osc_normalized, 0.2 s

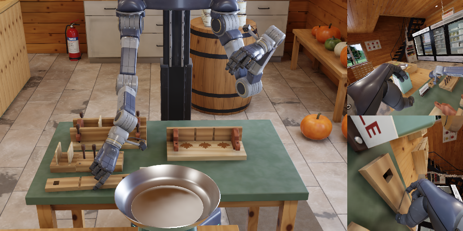R 717 -311 16, 3 -59 -81, 100 6 0, 35, tips 15 12 124, 17 81 125, 6 44 63, -10 41 56, -22 41 51. L 485 186 346, 21 -62 -76, -79 35 -50, 47, tips 15 -16 124, 24 -78 125, 7 -78 125, -10 -40 66, -21 -39 59. Base. Camera 2015 -79 895, -90 3 -43, 3 100 0

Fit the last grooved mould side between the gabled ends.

[-0.005, 0.011, 0.159, 0.018, -0.049, 0.005, 0.58, 0.000, 0.000, 0.000, 0.000, 0.000, 0.000, 0.000, 0.000, 0.000, 0.000, 0.000, 0.000, 0.000, 0.000, 0.000, 0.000, 0.000, 0.000, 0.000, 0.000, 0.000, 0.03, 0.000, 0.000, 0.000, 0.000, 0.000, 0.000, 0.000, 0.000, 0.000, 0.000, 0.000, 0.000, 0.000, 0.000, 0.000, 0.000, 0.000, 0.000]
